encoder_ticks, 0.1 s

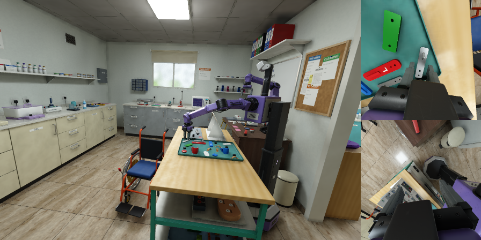R joints 155 52 64 112 90 128 -100, 360 -200 461, 0 0 -100, -94 -35 0, 94. L joints 109 84 41 70 -56 -74 107, 400 652 39, 0 0 -100, 97 25 0, 34. Torso joints 824. Base. Camera -680 1525 523, 79 -57 -22, -58 -81 5
3817,2636,2781,3324,3067,3509,913,94,3293,3006,2514,2848,1406,1204,3268,34,824,0,0,2048

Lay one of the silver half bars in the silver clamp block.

3817,2637,2780,3324,3067,3509,913,94,3248,2974,2494,2823,1434,1269,3231,34,824,0,0,2048
